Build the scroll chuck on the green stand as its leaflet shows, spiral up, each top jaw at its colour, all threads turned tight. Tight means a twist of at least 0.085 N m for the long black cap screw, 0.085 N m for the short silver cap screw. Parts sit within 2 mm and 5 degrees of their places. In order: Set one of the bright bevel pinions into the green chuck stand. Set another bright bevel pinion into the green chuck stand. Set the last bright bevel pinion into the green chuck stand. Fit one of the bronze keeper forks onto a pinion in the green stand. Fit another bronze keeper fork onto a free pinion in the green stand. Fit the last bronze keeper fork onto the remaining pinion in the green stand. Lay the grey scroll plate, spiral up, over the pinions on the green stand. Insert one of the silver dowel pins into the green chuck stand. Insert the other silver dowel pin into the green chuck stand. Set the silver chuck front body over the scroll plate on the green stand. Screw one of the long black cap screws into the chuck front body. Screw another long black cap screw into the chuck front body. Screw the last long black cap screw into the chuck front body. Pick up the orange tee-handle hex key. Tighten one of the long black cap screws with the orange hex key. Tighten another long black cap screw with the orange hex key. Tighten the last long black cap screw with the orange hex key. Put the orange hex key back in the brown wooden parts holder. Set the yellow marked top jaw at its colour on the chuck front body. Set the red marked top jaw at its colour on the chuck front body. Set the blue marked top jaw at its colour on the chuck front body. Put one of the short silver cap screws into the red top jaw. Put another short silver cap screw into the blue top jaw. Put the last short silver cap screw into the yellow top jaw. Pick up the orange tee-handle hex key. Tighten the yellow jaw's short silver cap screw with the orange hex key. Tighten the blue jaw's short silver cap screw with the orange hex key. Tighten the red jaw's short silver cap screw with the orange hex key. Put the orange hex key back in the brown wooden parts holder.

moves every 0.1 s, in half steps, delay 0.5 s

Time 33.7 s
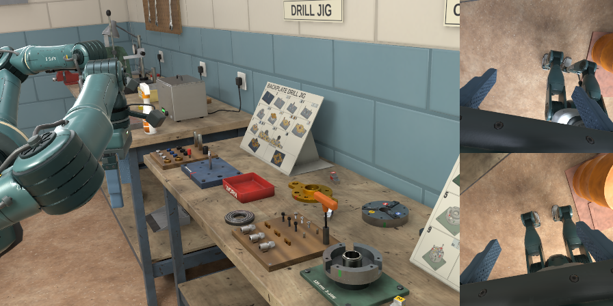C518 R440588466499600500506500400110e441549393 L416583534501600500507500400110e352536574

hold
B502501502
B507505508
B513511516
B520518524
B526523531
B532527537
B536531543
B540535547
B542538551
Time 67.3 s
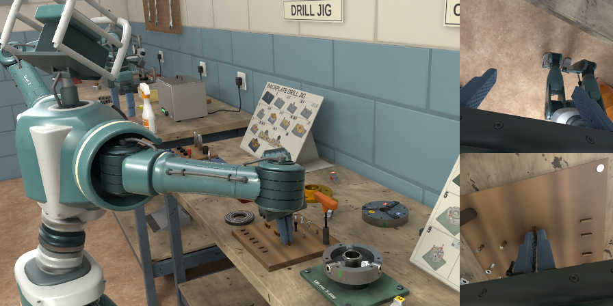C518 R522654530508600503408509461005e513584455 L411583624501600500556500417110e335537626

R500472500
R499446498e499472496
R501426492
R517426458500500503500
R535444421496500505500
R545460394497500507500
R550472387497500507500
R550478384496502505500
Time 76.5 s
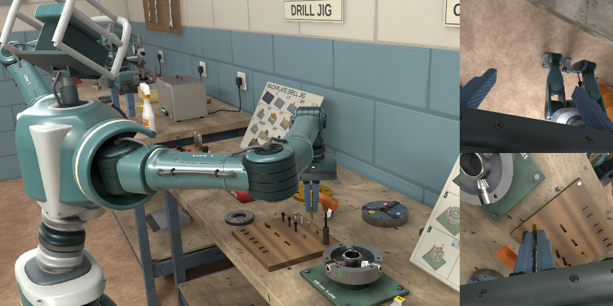C518 R540626510499600500401499515005e507574443 L411583624501600500556500417110e335536626

R543530440499530498500
R525540463500518500500
R511538485
R504526495500502500500
R500512500
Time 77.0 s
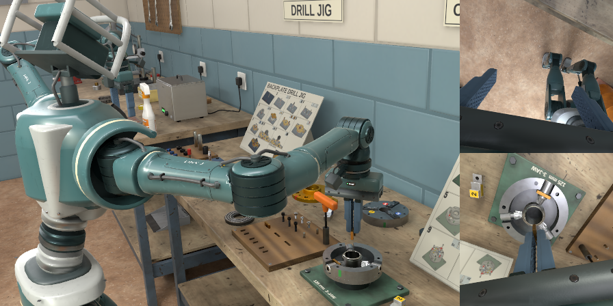C518 R557630485499600500416500554005e502576434 L411583624501600500556500417110e335536626

hold
hold
hold
R501504502500500503500
R501508502
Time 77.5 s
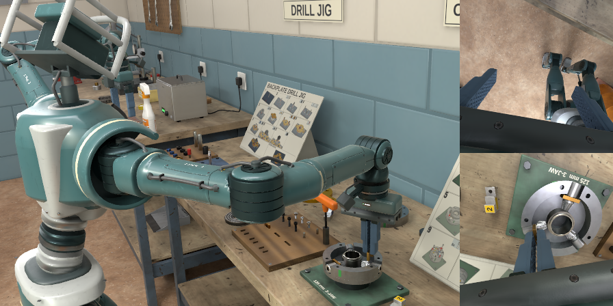C518 R560637480499600500421500561005e502578434 L411583624501600500556500417110e335536626

R501516502500500503500
R500518500
R500514500
hold
hold
hold
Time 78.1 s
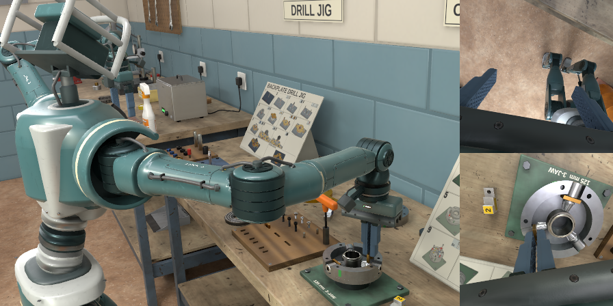C518 R560639480498600499421499561005e502578435 L411583624501600500556500417110e335536626

R500502500
R500506500
R500508500
R500506500
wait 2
R500500500500500500510
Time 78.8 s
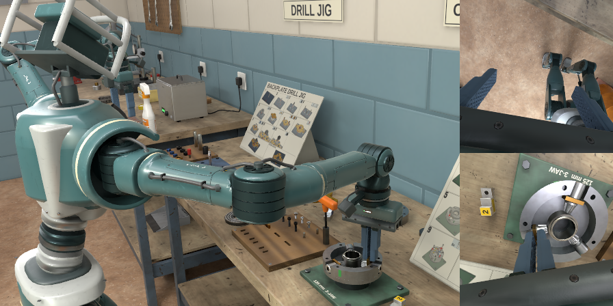C518 R560641480498600499421498561005e502579435 L411583624501600500556500417110e335536626

hold
hold
hold
hold
hold
